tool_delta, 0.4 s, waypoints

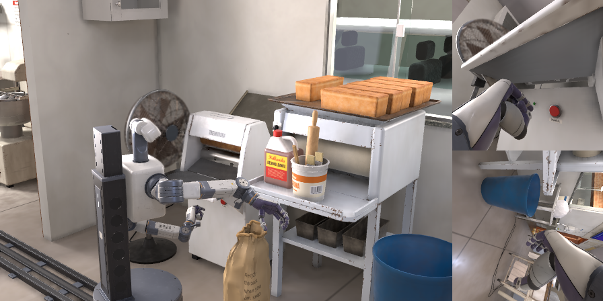R 201 944 2057, 27 60 -75, 91 10 41, 76, tips 15 2 124, 21 92 126, 4 92 126, -12 92 121, -28 93 108. L -136 1241 2944, 64 14 75, 36 81 -46, 0, tips 21 -44 80, 17 -48 124, 6 -43 75, -10 -40 66, -22 -39 60. Base. Camera 1740, 0 28 96, 100 0 0

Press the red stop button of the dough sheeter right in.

R500500500499500501501t500501499i500500500m500500500r500500501l500500500 L493511414500499500500t500500500i500500500m500500500r500501500l500500500 B500500500
